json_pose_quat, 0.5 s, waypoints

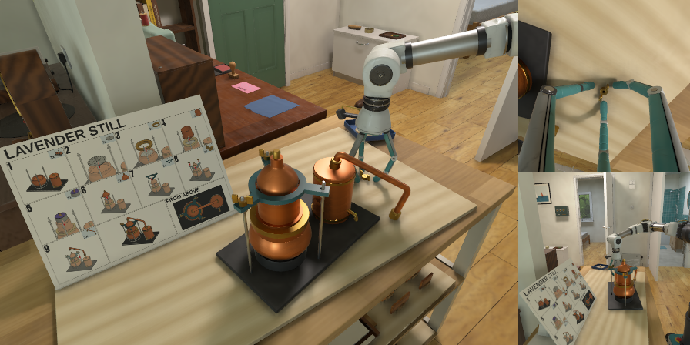R 512 -346 784, 0 0 -100, -19 -98 0, 41, tips 0 -27 199, 23 13 199, -24 14 199. Base. Camera 145 322 1329, 63 -51 -58, -66 -75 -7
{"arm": {"position": [0.512, -0.346, 0.784], "rotation": [0.001, -0.995, 0.095, 0.001], "gripper": 0.041, "thumb": [0.000, -0.027, 0.199], "index": [0.023, 0.013, 0.199], "middle": [-0.024, 0.014, 0.199]}, "base": [0.000, 0.000, 0.000]}

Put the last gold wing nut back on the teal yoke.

{"arm": {"position": [0.512, -0.346, 0.781], "gripper": 0.007, "thumb": [0.000, -0.014, 0.199], "index": [0.012, 0.007, 0.199], "middle": [-0.010, 0.006, 0.199]}}
